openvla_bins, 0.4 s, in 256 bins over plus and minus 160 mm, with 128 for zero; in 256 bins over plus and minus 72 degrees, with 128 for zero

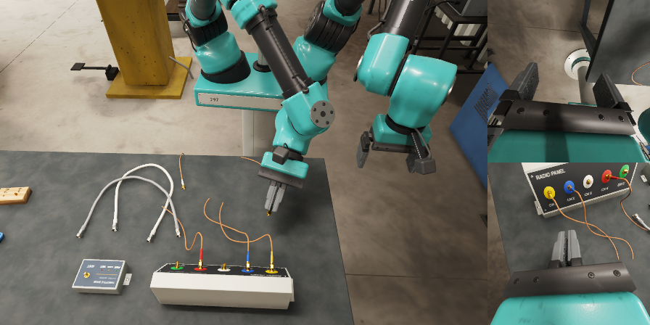R 60 90 648, -30 95 -7, -95 -30 6, 3. L 305 -4 654, 1 67 74, -99 -10 10, 94. Camera 633, -1 -67 -74

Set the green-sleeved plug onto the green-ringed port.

89 127 99 145 120 135 0 128 128 128 128 128 128 255
